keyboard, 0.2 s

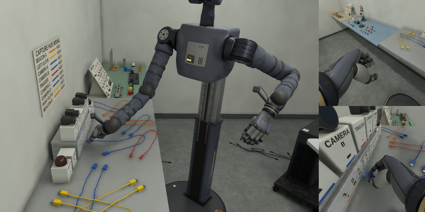R -338 734 1192, -61 79 -5, -9 0 100, 1, tips 15 33 124, 16 59 126, 6 40 64, -9 38 59, -20 38 54. L 390 534 949, -49 85 17, 33 0 94, 30, tips 15 -24 124, 21 -69 125, 4 -69 125, -12 -70 122, -27 -72 109. Base. Camera 776, 2 40 92, 100 -5 0

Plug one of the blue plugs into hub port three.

R> s1 x1
